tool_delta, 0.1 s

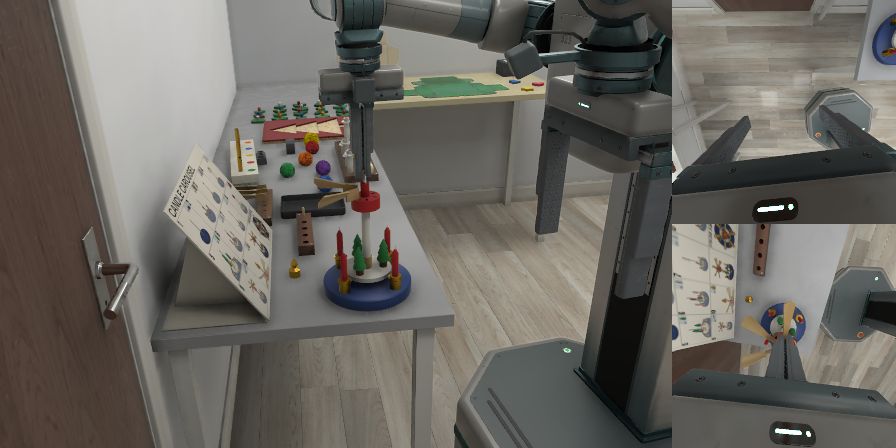R 30 322 903, 0 100 0, 99 0 12, 2. L 243 281 518, 0 100 0, -22 0 97, 128. Base. Camera 541, -2 42 91, 100 4 0

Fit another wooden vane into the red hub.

R501502505500501500498 L500500500500500500500 B500500500
